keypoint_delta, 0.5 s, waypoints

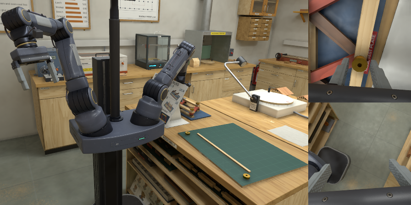R -381 234 827, 36 91 -20, -48 0 -88, 110. L 212 593 1754, 1 100 0, -81 0 -58, 40. Base. Camera 675, 1 33 94, 100 -4 0

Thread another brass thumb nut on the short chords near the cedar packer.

R500500499500500501500500501 L549476409502500499498499504 B500500500
